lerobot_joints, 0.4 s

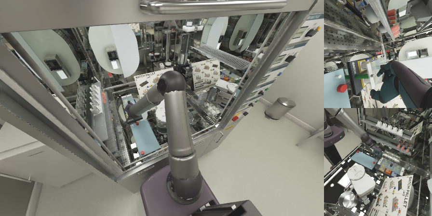R joints 12 44 31 104 49 -29 -97, 645 80 128, 35 -40 -85, 84 53 11, 27, tips 15 18 124, 15 76 126, 6 43 74, -10 40 66, -21 39 59. Torso joints 747. Base. Camera 16 120 784, 63 -29 -72, -42 -91 0
{"j1.pos": 12.1, "j2.pos": 44.2, "j3.pos": 31.3, "j4.pos": 104.1, "j5.pos": 48.7, "j6.pos": -29.5, "j7.pos": -96.7, "grip.pos": 28, "thumb_x.pos": 15.0, "thumb_y.pos": 17.9, "thumb_z.pos": 124.3, "index_x.pos": 15.0, "index_y.pos": 75.6, "index_z.pos": 125.7, "middle_x.pos": 6.1, "middle_y.pos": 43.5, "middle_z.pos": 74.0, "ring_x.pos": -9.5, "ring_y.pos": 40.2, "ring_z.pos": 65.5, "little_x.pos": -21.5, "little_y.pos": 39.4, "little_z.pos": 59.4, "t1.pos": 747.1, "forward.pos": 0.0, "left.pos": 0.0, "turn_left.pos": 0.0}

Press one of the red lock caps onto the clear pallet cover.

{"j1.pos": 14.2, "j2.pos": 53.3, "j3.pos": 33.1, "j4.pos": 112.4, "j5.pos": 26.1, "j6.pos": -44.1, "j7.pos": -89.2, "grip.pos": 27, "thumb_x.pos": 15.0, "thumb_y.pos": 17.6, "thumb_z.pos": 124.3, "index_x.pos": 14.9, "index_y.pos": 75.1, "index_z.pos": 125.7, "middle_x.pos": 6.6, "middle_y.pos": 43.7, "middle_z.pos": 74.1, "ring_x.pos": -9.5, "ring_y.pos": 40.2, "ring_z.pos": 65.4, "little_x.pos": -21.7, "little_y.pos": 39.5, "little_z.pos": 59.3, "t1.pos": 747.0, "forward.pos": -0.1, "left.pos": -0.2, "turn_left.pos": 0.0}
